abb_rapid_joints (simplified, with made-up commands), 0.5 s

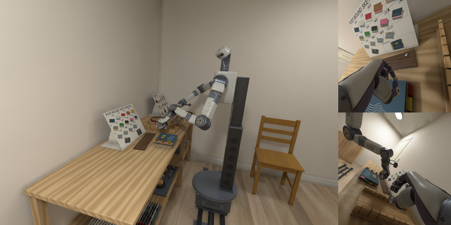R joints 61 48 -99 95 4 27 53, 479 -38 161, 12 64 -76, 13 75 65, 14, tips 15 32 124, 24 62 125, 7 61 125, -10 40 66, -21 39 59. L joints 12 29 -30 105 -3 -85 67, 514 260 69, 0 0 -100, -82 -58 0, 3, tips 18 -34 106, 19 -60 108, 6 -44 63, -10 -42 57, -22 -42 51. Torso joints 798. Base. Camera 41 1583 590, 29 -93 -25, -95 -31 5
T_ROB_R: MoveAbsJ [60.8,47.6,-99.0,94.9,3.9,27.4,52.7], v10, fine, tool0;
T_ROB_R: g_MoveTo 14.4;
T_ROB_R: Set_thumb [14.8,31.9,124.1];
T_ROB_R: Set_index [23.7,61.5,125.1];
T_ROB_R: Set_middle [6.8,61.1,125.1];
T_ROB_R: Set_ring [-10.2,40.3,65.8];
T_ROB_R: Set_little [-21.1,39.5,59.3];
T_ROB_L: MoveAbsJ [12.1,28.8,-29.8,105.0,-2.9,-85.4,67.3], v10, fine, tool0;
T_ROB_L: g_MoveTo 2.7;
T_ROB_L: Set_thumb [17.8,-34.3,105.8];
T_ROB_L: Set_index [19.0,-59.5,107.7];
T_ROB_L: Set_middle [6.4,-44.5,62.9];
T_ROB_L: Set_ring [-9.7,-41.9,56.7];
T_ROB_L: Set_little [-21.9,-41.6,51.4];
Set_torso [798.0];
Set_base [0.0,0.0,0.0];

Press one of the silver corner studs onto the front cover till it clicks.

T_ROB_R: MoveAbsJ [60.7,47.5,-99.0,94.8,3.9,27.4,52.6], v10, fine, tool0;
T_ROB_R: g_MoveTo 14.2;
T_ROB_R: Set_thumb [14.6,31.7,123.9];
T_ROB_R: Set_middle [6.8,61.0,125.1];
T_ROB_R: Set_ring [-10.3,40.2,65.8];
T_ROB_R: Set_little [-21.0,39.6,58.9];
T_ROB_L: MoveAbsJ [10.4,29.1,-30.1,105.3,-3.5,-84.6,68.1], v30, fine, tool0;
T_ROB_L: g_MoveTo 0.0;
T_ROB_L: Set_thumb [18.7,-42.2,101.9];
T_ROB_L: Set_index [20.2,-51.6,103.3];
T_ROB_L: Set_middle [6.4,-44.6,62.7];
T_ROB_L: Set_ring [-10.2,-42.4,56.1];
T_ROB_L: Set_little [-21.5,-41.2,51.5];
Set_base [-0.2,0.1,0.0];
